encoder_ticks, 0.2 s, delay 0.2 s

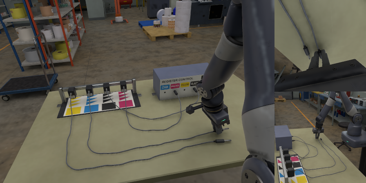R joints 10 43 108 -37 31 110, 420 -134 27, 1 -32 -95, 100 4 0, 12. Torso joints 545. Base. Camera -51 247 545, 85 -11 -52, -16 -99 -5
2163,2534,3277,1623,2397,3302,12,545,0,0,2048

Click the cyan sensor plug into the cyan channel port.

2135,2468,3260,1689,2418,3083,0,544,0,0,2048
